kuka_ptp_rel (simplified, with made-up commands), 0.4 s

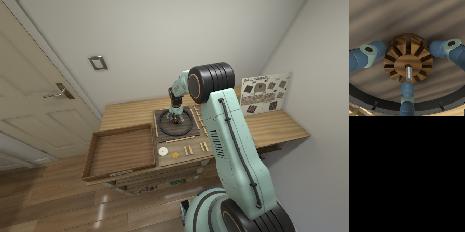R joints -7 46 86 -2 42 -21, 563 71 888, 1 -1 -100, 87 50 0, 56, tips 0 -35 146, 32 19 146, -30 18 147. Torso joints 313. Base. Head -12 50. Camera 44 194 1561, 63 -13 -77, -21 -98 0

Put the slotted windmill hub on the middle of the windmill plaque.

PTP_REL {A1 -0.01, A2 -0.34, A3 0.12, A4 -0.01, A5 0.21, A6 0.01}
GRIP(57.6)
